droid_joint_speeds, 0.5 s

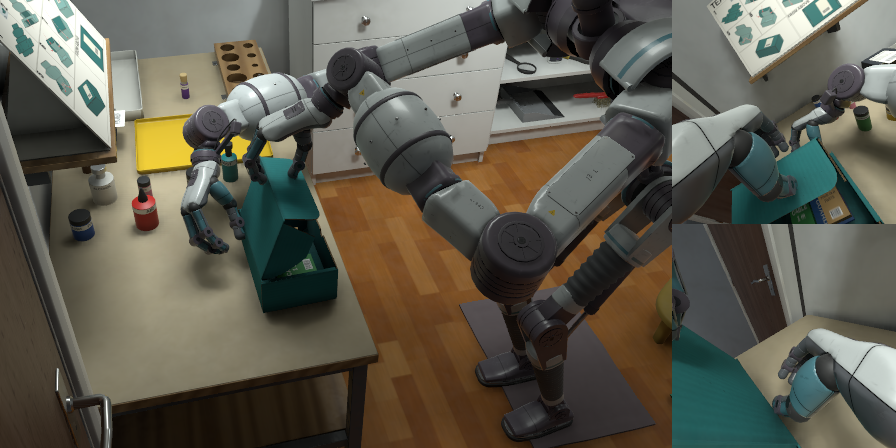R joints 86 21 -51 60 99 -63 -4, 873 25 879, -42 57 -71, 81 59 0, 30, tips 21 33 153, 30 83 155, 6 83 154. L joints 102 34 -69 113 38 -92 69, 767 29 1039, 14 1 -99, -99 -2 -14, 45, tips 22 -25 153, 30 -90 154, 6 -90 154. Torso joints 429. Base. Camera 980 1175 1913, -21 -72 -66, -96 26 2

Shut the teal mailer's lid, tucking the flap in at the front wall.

[0.00, 0.00, 0.00, 0.00, 0.00, 0.00, 0.00, 0.75, 0.000, 0.000, 0.000, 0.000, 0.000, 0.000, 0.000, 0.000, 0.000, -0.09, 0.02, -0.04, 0.06, -0.13, 0.04, 0.06, 0.61, 0.000, 0.000, 0.000, 0.000, 0.000, 0.000, 0.000, 0.000, 0.000, 0.000, 0.000, 0.000, 0.000]
